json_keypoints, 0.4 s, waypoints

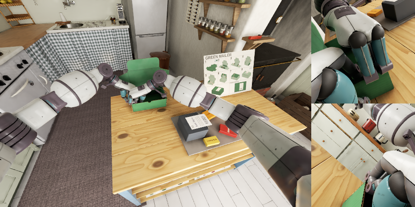R 754 12 44, 11 39 -91, -13 92 38, 31, tips 5 0 152, 30 53 79, 8 50 80. L 798 15 29, -14 -4 -99, 0 100 -4, 8, tips 22 -46 151, 31 -74 154, 6 -75 153. Base. Head -13 45. Camera 216 -18 574, 69 -16 -71, -22 -97 0
{"right": {"points": [740.2, -34.4, 153.8, 757.0, -11.0, 34.5, 750.2, 35.9, 53.7], "thumb": [5.2, -0.2, 152.3], "index": [30.3, 52.6, 78.9], "middle": [7.5, 49.9, 79.8]}, "left": {"points": [814.0, 19.2, 148.2, 797.6, 28.7, 28.9, 797.6, 0.8, 29.9], "thumb": [21.9, -46.3, 150.5], "index": [30.5, -74.4, 154.2], "middle": [5.8, -74.8, 152.6]}, "base": [0.0, 0.0, 0.000], "head": [-0.225, 0.790]}

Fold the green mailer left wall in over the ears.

{"right": {"points": [740.5, -50.9, 187.4, 757.9, -29.0, 67.9, 750.4, 18.8, 86.8], "thumb": [7.1, -1.5, 152.4], "index": [30.2, 51.9, 80.0], "middle": [7.3, 50.7, 79.9]}, "left": {"points": [817.3, 19.2, 145.4, 800.5, 42.7, 25.6, 800.4, -13.4, 27.8], "thumb": [21.4, -27.8, 152.6], "index": [30.5, -87.8, 154.1], "middle": [5.8, -88.3, 153.6]}, "base": [0.1, -0.1, 0.000]}
